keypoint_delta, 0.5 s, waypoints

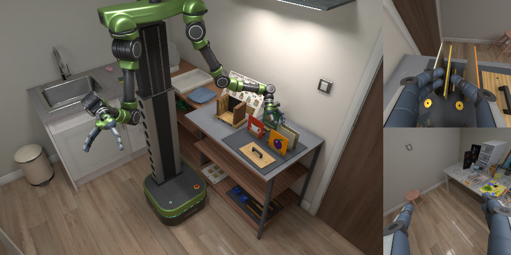R -404 771 839, 1 50 -86, -100 0 -1, 126, tips 0 -75 146, 12 74 147, -12 74 147. L 561 1143 1445, 54 64 -55, -76 9 -64, 13, tips 0 16 145, 12 -15 147, -12 -15 147. Base. Camera 1331, -2 63 78, 100 4 0

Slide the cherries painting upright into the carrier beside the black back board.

R500500500501500500501500500 L500537498496500497503499503t500500500i500500500m500499500 B500500500
